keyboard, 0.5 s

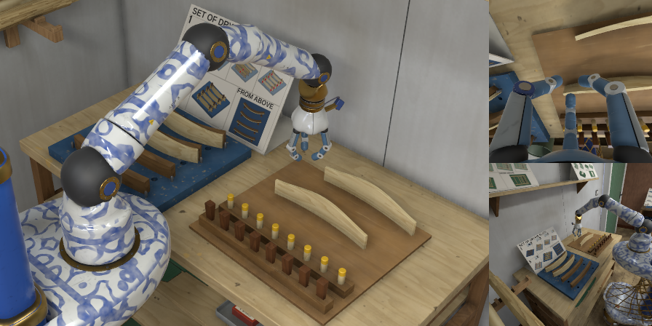R 172 1116 1527, -1 99 10, 9 10 -99, 30, tips 0 -23 147, 20 11 146, -20 12 147. Base. Camera 1240, 1 60 80, 100 -2 0

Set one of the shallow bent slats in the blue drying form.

> d59 s24 i2 e20
